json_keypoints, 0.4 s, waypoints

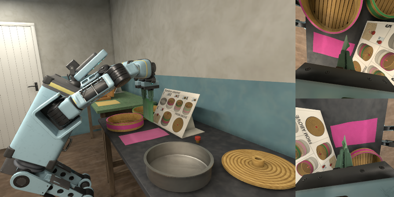R 602 -97 1040, 0 0 -100, -99 -15 0, 2. L 589 5 1040, 0 0 -100, 99 14 0, 2. Base. Camera 200 -1189 1267, 32 93 -18, 94 -34 -6
{"right": {"points": [602.2, -96.6, 1160.0, 613.1, -95.1, 1040.0, 591.1, -98.4, 1040.0]}, "left": {"points": [589.1, 4.5, 1160.2, 600.5, 6.5, 1040.2, 578.4, 3.4, 1040.1]}, "base": [0.0, 0.0, 0.000]}

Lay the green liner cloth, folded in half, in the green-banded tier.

{"right": {"points": [601.9, -96.4, 1160.2, 612.2, -95.1, 1040.2, 591.6, -98.3, 1040.2]}, "left": {"points": [588.9, 4.6, 1160.4, 600.4, 6.8, 1040.5, 577.6, 3.6, 1040.4]}, "base": [6.4, 68.0, 0.027]}
